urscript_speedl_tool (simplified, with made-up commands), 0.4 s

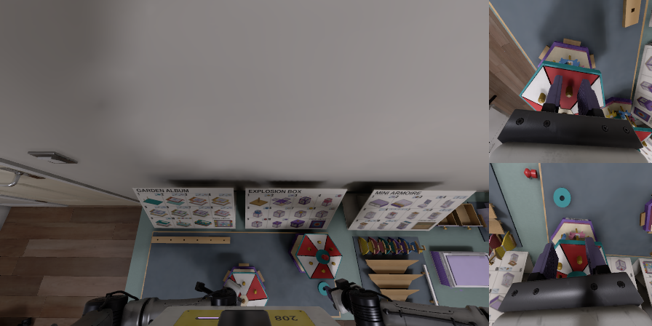R 337 781 -195, 0 100 0, -97 0 -25, 48. L -57 809 -202, 0 100 0, 51 0 86, 28. Base. Head 0 69. Camera 995, 0 93 36, 100 0 0

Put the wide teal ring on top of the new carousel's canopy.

right: speedl(in_tool([0.053, -0.013, 0.133, 0.01, -0.34, 0.22]), a=5)
right: rq_move(61)
left: speedl(in_tool([0.027, -0.015, -0.071, 0.00, 0.00, 0.00]), a=5)
left: rq_move(178)
set_base([0.000, 0.000, 0.000])
set_head([0.00, 0.00])
